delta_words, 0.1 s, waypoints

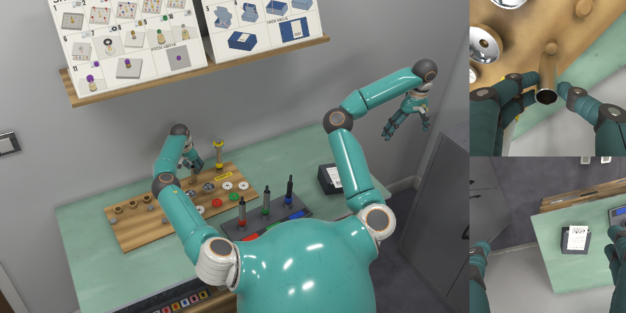R 568 970 1204, 0 100 0, -97 0 -26, 126, tips 0 -75 146, 12 74 147, -12 74 147. L -183 1288 1366, 12 97 23, -88 0 47, 18, tips 0 19 146, 12 -17 147, -12 -16 147. Base. Camera 1376, -1 67 74, 100 1 0

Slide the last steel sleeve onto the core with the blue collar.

R away 1 tipaway 0 L up 2 close 17t500491496i500505497m500506497 B500500500
